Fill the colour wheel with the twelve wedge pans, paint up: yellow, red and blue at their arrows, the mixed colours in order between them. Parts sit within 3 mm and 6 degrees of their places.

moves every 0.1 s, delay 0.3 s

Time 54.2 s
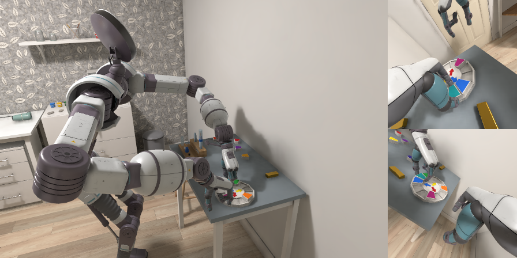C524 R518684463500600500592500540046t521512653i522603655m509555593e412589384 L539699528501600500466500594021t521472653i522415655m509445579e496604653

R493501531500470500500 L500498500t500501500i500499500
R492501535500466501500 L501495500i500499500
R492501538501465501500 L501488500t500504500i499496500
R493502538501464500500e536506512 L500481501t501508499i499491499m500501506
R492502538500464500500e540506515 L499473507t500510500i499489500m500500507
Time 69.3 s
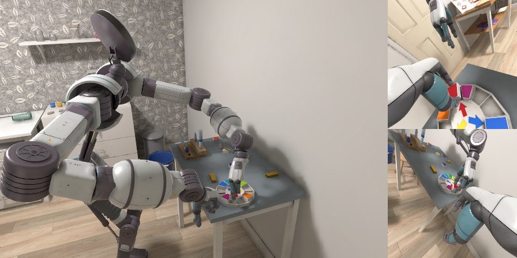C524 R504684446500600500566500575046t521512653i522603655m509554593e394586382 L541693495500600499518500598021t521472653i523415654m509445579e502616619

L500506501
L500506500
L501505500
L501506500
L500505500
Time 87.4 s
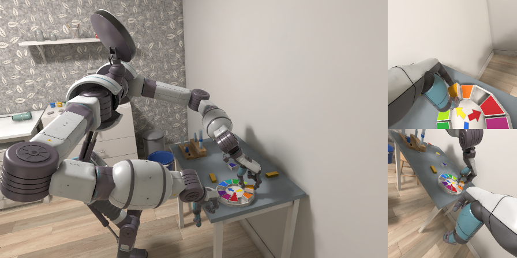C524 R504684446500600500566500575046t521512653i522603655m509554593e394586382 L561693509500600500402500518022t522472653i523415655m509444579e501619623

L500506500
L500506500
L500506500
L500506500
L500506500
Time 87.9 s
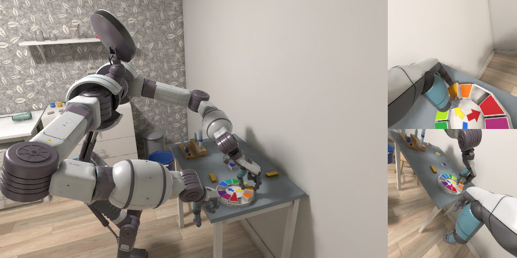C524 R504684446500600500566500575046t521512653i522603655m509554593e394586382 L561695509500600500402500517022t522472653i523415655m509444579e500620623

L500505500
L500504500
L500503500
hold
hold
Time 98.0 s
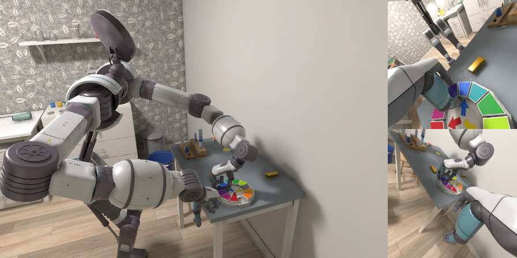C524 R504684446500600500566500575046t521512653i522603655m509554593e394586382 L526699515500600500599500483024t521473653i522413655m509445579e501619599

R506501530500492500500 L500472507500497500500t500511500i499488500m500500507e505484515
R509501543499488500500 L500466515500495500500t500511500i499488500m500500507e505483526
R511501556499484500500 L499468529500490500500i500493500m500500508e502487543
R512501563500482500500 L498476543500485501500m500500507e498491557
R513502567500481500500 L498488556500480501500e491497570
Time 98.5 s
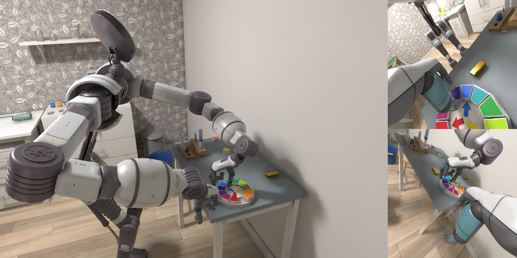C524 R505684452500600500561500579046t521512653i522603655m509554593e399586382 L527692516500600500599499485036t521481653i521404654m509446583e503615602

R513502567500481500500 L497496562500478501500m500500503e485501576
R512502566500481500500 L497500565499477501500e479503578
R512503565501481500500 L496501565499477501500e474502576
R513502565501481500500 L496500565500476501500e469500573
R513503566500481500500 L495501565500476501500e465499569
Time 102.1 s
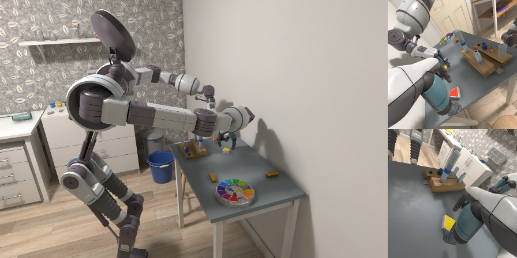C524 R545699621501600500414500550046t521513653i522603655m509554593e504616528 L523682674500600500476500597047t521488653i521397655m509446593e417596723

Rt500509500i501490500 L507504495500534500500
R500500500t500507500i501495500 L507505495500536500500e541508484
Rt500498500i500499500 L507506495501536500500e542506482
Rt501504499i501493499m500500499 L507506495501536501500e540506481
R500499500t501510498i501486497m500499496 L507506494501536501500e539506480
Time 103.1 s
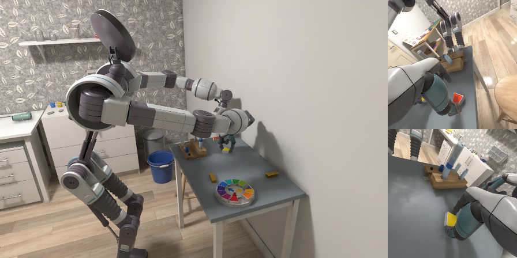C524 R545703622501600500414500550021t521528653i523585655m509554590e503619530 L528687669501600499574500568047t521488653i521397655m509446593e448604709

R507483462500523501500m500500496e513490430 L505510495502529500500
R509491451501530501500e509492416 L504513496502521500500
R509497445501534501500m500500496 L502514498501513500500
R509499443501535501500 L501513499
R509500443501536500500e490491416 L499510500
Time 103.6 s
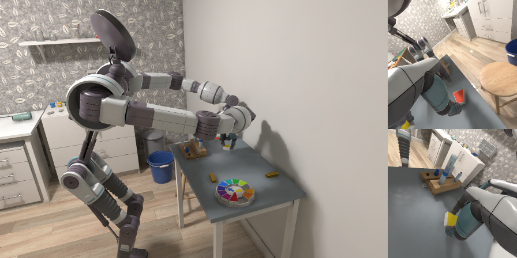C524 R546693612501600499426501567021t521528653i523585655m509554584e508614510 L531691666500600499599500515047t521488653i521397655m509446593e459605701

R509500443501536500500m500502498e486485422 L499505500
R509499443501535500500e483481429 L500501500
R510500443501535500500e481478436
R510502443500535500500e481475443
R510500444500535500500e481474450
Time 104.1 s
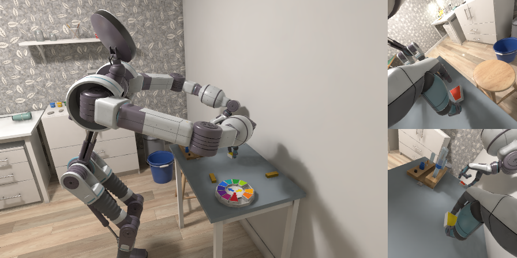C524 R550692584501600499478501598021t521528653i523585655m509554580e504609467 L531696666500600499600500504047t521488653i521397655m509446593e461607699

R508499446501534500500e477485452
R509499446501534500500e472501453
R509501445500535501500e470510457
R511500444500536500500e470510462
R511499445500536500500e471509466
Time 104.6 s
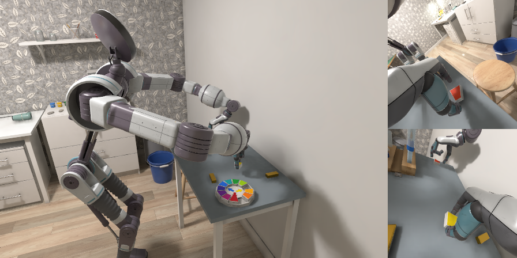C524 R553693557500600499534501594021t521528653i523585655m509556578e493597438 L532696666500600500600500504047t521488653i521397655m509446593e462607699

R510501449499533499500e475510473
R508503455499529500500e480510480
R507504468499521500500e487507488
R504505479499513500500
R502505491499506500500
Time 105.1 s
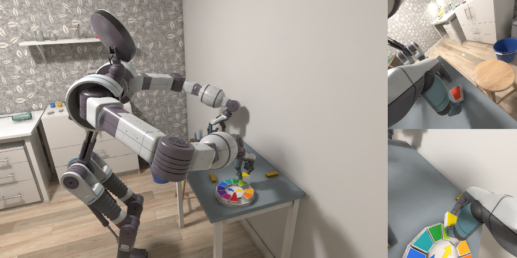C524 R557692529499600501582500557021t521529653i523585655m509556578e477602420 L532696666500600500600500504047t521488653i521397655m509446593e462607699

R501504497t504518496i502483496
hold
hold
hold
hold
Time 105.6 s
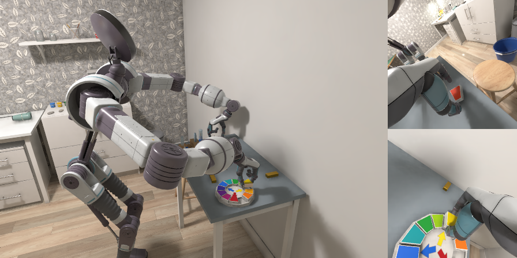C524 R559694516499600500594500533021t521529653i523585655m509556578e473605416 L532696666500600500600500504047t521488653i521397655m509446593e462607699

hold
R500501500
R500502499t501518496
R500504499
R500505499
R500506500
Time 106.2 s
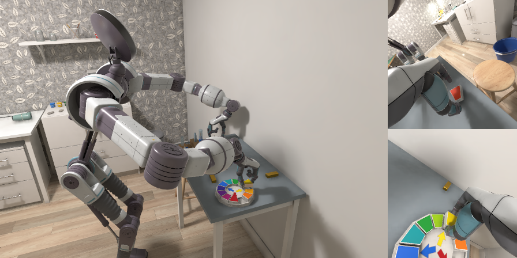C524 R559695516500600500594501533021t523529653i523585655m509556578e473605416 L532696666500600500600500504047t521488653i521397655m509446593e462607699

R500506500
R500506500
R500506500
R500506500
R500506500
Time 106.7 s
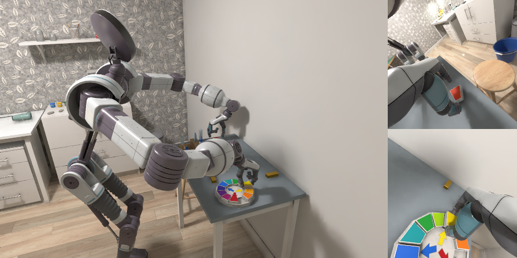C524 R559697516500600500594501533021t523529653i523585655m509556578e473606416 L532696666500600500600500504047t521488653i521397655m509446593e462607699

R500505500
R500503500
hold
hold
R500501500t500512497i501487497 L500506501500501500500t500497500i500502500
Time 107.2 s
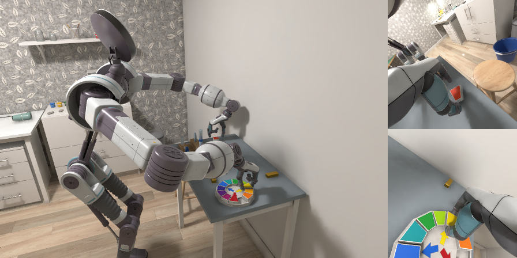C524 R559700516499600500594501533021t523529653i523585655m509556578e473608417 L532696666500600500600500504047t521488653i521397655m509446593e462607699

Rt500504499i500496499 L500512501t500493500i500506500
Rt500499500i500501500 L500514501t500490500i500509500
L500511500t500489500i501511500
R500498500t500499500i500501500 L500506500t500489500i501511500
R499495500 Lt500491500i501511500
R499488500t500497500i500503500 Lt500491500i500505500
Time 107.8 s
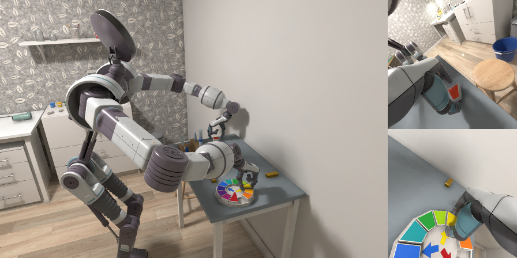C524 R559701516500600500594501533023t522528653i522586655m509556578e473608417 L532699666500600500600500503041t521484653i521400655m509446593e462609698

R499481499t500493500i499508500m500499505e500488496 Lt500503500i500501500
R497472495t500490500i499511499m500499507e496483491 Lt501497499i501505499m500500499
R492467488t499489500i499512500m500500507e489481485 L500499500t501491498i502513497m500501496
R484469476t499491500i499509500m499500508e477482475 L500494500t501484497i502517496
R475477465i500505500m499500507e467484469 L500488499t501484497m500500496
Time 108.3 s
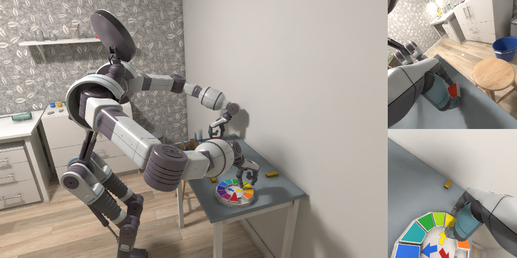C524 R559696516500600500594500533028t522524653i522590655m509556579e473606416 L532701666500600500600500503023t521472653i522412655m509446593e462610697

R468488454t500498500i500502500m500499506e457487464 L500481493500498500500t501482496i502516496m500500496
R464495449e450488463 L502476485500495500500t502482496m500500496
R462501447e446490464 L503480472500491501500m500500496
R463501447m500500501e443490467 L506484459500487501500m500500496
R463501447e441489470 L508492447500484500500
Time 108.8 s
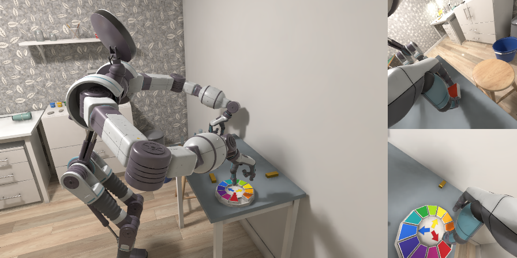C524 R549683503500600499594500533046t521512653i521603655m508555591e459597404 L532697665501600499600499504021t521472653i523415654m509446588e462608698

R464500447e440487474 L510496440500481500500m500500496e515505485
R466502452 L508501436500480500500e516509484
R471501459 L509499436500479500500e515508484
R479502471 L508501437499480500500m500499498e514510484
R488501482 L510500437499480500500e513509483
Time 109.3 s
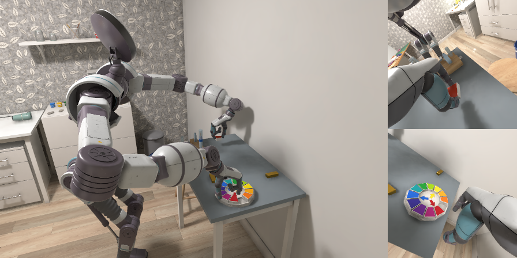C524 R528683476500600500594500533046t521513653i521603655m509554593e429592388 L534691643500600500596500527021t521472653i523415654m509446582e467608694

R495502492 L509501437499479500500e513510483
R499502497 L509502436499479500500e512510483
L509501436499480499500e512509483
L509500436499480499500e512508482
L508500436499479499500e513508481
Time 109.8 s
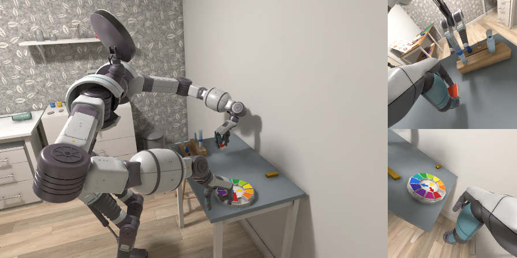C524 R518684463500600500594500533046t521513653i521603655m509554593e413589384 L538690611500600501580500560021t521472653i523415654m509445579e475613684

L509500436499479499500e513507480
L509501436499480499500e513507478
L509501436499480499500e514506477
L508501436499479499500e515505475
L508501436499479499500e515503474
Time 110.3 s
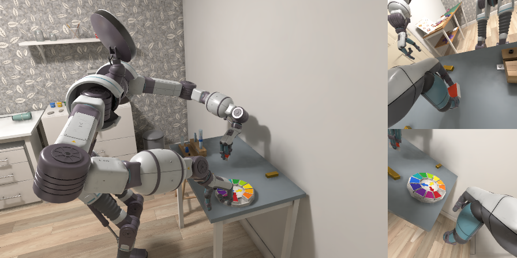C524 R518684463500600500594501533046t521513653i521603655m509554593e413589384 L541690578500600501554499584021t521472653i523415654m509445579e482616673

L509499436499480498500e516501471
L509500436499480498500e517500468
L509500436499479499500e518498466
L509500436499479499500e518496462
L509501436499480499500e518495459
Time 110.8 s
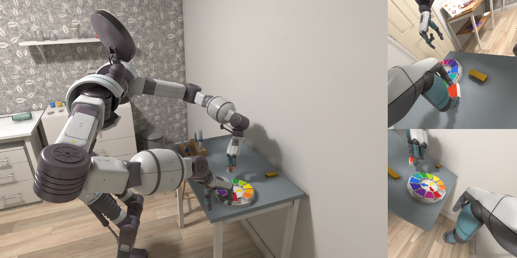C524 R518684463500600500594501533046t521513653i521603655m509554593e413589384 L544691545499600501521499598021t521472653i523415654m509445579e490618659

L509500436499480498500e517493456
L508502442500481498500
L507503450500484498500
L506505464499489498500
L503505478499493498500
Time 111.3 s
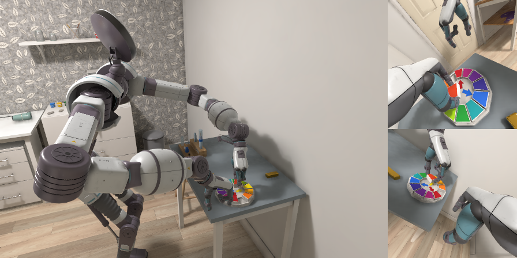C524 R518684463499600500594501533046t521513653i521603655m509554593e413589384 L548691512499600501485499599021t521472653i523415654m509445579e499616638

L502505491500496499500
L501504498
hold
L500501500499500499500
hold
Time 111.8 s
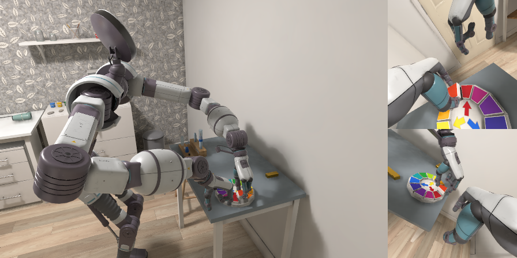C524 R518684463500600500594501533046t521513653i521603655m509554593e413589384 L549692496500600501467499594021t521472653i523415654m509445579e501616624

L500500500
hold
hold
hold
L500501500
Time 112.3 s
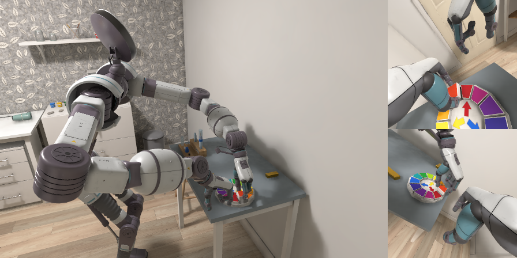C524 R518684463500600500594501533046t521513653i521603655m509554593e413589384 L550693496501600500467500594021t521472653i523415654m509445579e501617624

L501502500500499500500e501497499
L501504500
L501504500
L500506499
L500506499
L500506500
L500506500
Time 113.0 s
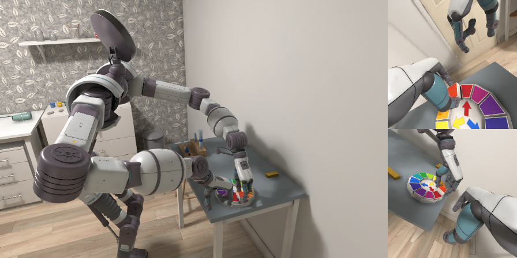C524 R518684463500600500594501533046t521513653i521603655m509554593e413589384 L550694496501600500466500594021t521472653i523415654m509445579e501616624

L500505500
L500505500
L500504500
hold
hold
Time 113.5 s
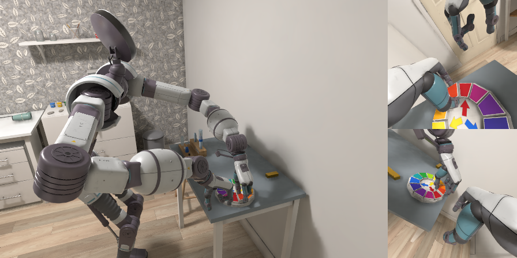C524 R518684463500600500594501533046t521513653i521603655m509554593e413589384 L550697495500600500466500594021t521472653i523415654m509445579e501618623

hold
L500500500t501490498i501510498m500499500
L500501500t500498500i500502500m500499500
Lt500501500i500499500m500501500
Lm500501500
L500498500t500501500i500499500
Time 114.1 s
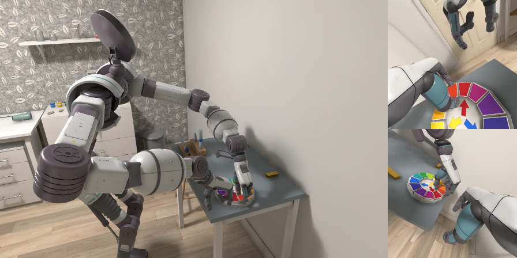C524 R518684463500600500594501533046t521513653i521603655m509554593e413589384 L550699495501600500466500594022t521472653i523415654m509445579e500619623

L500494500
L500484500t500504500i499496500
L500474501t500508500i499490500m500500506e504483505
L501460507t500511500i499487500m500501508
L500452516t500511500i499487500m500500511
L499455531i500492500
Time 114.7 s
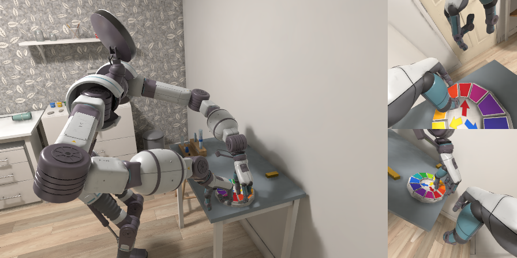C524 R518684463500600500594501533046t521513653i521603655m509554593e413589384 L550696495501600500466500594026t521475653i522412655m509446579e501618624

L497466545m499499506e494478543
L497482558e487485552
L496494566e481492557
L496501569m500500501e477498557
L496501569e474498555
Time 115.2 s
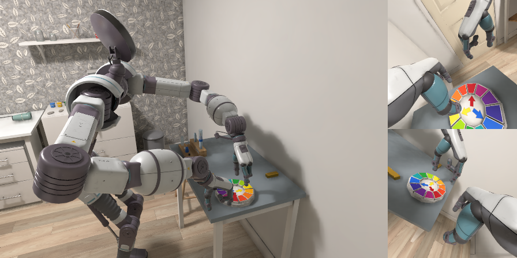C524 R518684463500600500594500533046t521513653i521603655m509554593e413589384 L550676507501600500466501594046t521487653i521397655m509446591e501606637

L496500569e471498552
L496500568e470497549
L496502562e471498543
L497502553e474499535
L498502538501500501500
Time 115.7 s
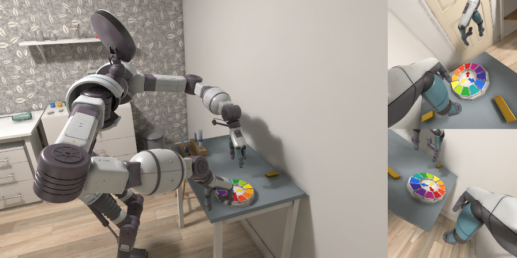C524 R518684463500600500594500533046t521513653i521603655m509554593e413589384 L549673541502600499466501594047t521488653i521397655m508446593e490603666

L499503523
L500502510
L500501503
hold
L500501500
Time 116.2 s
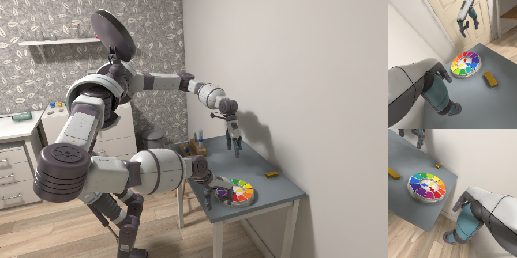C524 R518684463500600500594500533046t521513653i521603655m509554593e413589384 L548674565501600500466501594047t521488653i521397655m508446593e479603683

hold
hold
hold
hold
hold
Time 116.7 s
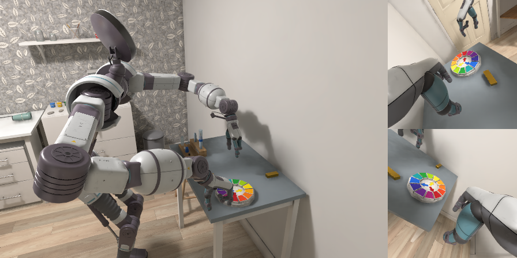C524 R518684463500600500594501533046t521513653i521603655m509554593e413589384 L548675566500600500466500594047t521488653i521397655m508446593e478603683

hold
hold
hold
hold
hold
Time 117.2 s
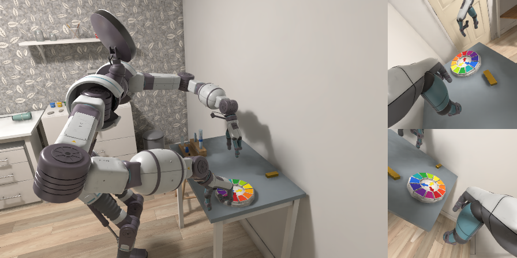C524 R518684463500600500594501533046t521513653i521603655m509554593e413589384 L548675565500600500466500594047t521488653i521397655m508446593e478603683

done
